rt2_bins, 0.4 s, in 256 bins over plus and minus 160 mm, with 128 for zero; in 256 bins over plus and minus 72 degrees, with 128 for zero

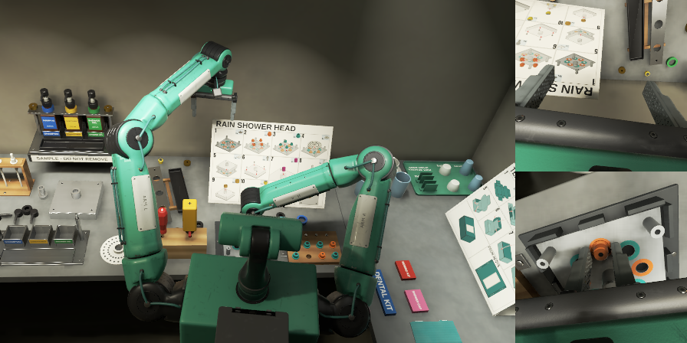R 377 14 36, 0 0 -100, 0 100 0, 25. L 643 163 351, 0 0 -100, 0 100 0, 110. Base. Camera -611 53 1306, 73 -3 -69, 5 -99 9

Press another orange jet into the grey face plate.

0 128 126 136 128 128 128 201 128 128 128 128 128 128 0 128 128 128
